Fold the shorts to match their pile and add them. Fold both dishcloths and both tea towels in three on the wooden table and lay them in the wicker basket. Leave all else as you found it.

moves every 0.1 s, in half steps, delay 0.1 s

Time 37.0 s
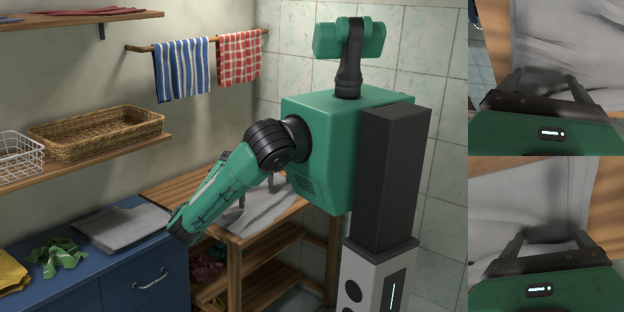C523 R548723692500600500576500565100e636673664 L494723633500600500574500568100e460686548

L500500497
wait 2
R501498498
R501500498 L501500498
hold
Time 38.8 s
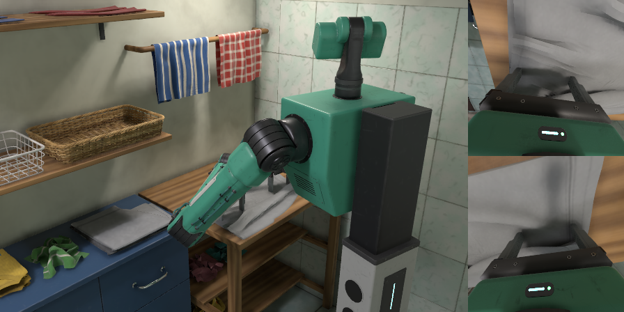C523 R548725692500600500576500565100e636674664 L494725633500600500574500568100e461686548

R513498484 L513500484
R527500470 L525502472
R533500465 L530500465
R533500465 L532498464
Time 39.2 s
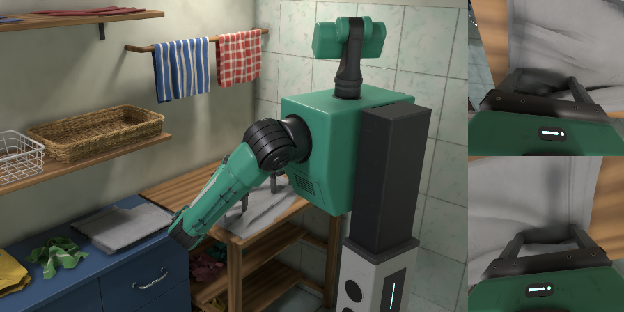C523 R552725687500600500576500565100e641675662 L498725628500600500574500568100e462688544

R532500464 L532498464
R532500464 L530500465
R530500465 L530500465
R528500469 L529498467
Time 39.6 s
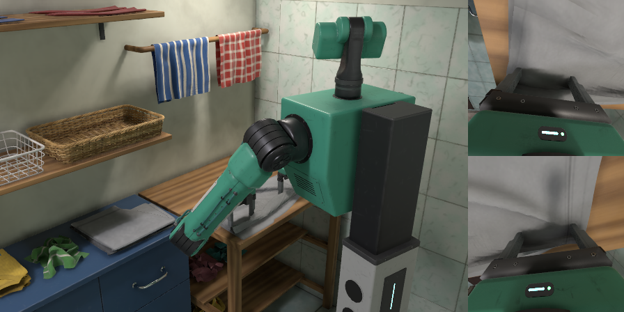C523 R559725680500600500576500565100e649676660 L505725620500600500573500568100e463690540

R519498479 L519498479
L506500492
R500500497 L501500498
hold
